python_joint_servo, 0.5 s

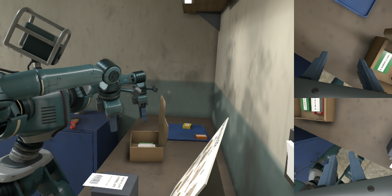R joints 119 41 -99 100 -48 79 -161, 411 -86 1101, -13 41 -90, 60 -69 -40, 24. L joints 121 81 -105 124 -86 99 -108, 361 366 1015, 11 10 -99, 51 -86 -3, 61. Torso joints 358. Base. Camera 789 -845 1352, -32 93 -18, 95 32 3
right.servo_j([2.075, 0.711, -1.733, 1.746, -0.829, 1.383, -2.807])
right.gripper.move(0.024)
left.servo_j([2.113, 1.414, -1.837, 2.156, -1.497, 1.735, -1.881])
left.gripper.move(0.061)
torso.move(0.358)
base.move(0.000, 0.000, 0.000)

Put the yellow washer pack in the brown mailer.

right.servo_j([2.074, 0.712, -1.734, 1.747, -0.831, 1.381, -2.808])
left.servo_j([2.063, 1.354, -1.942, 1.705, -1.781, 1.712, -1.772])
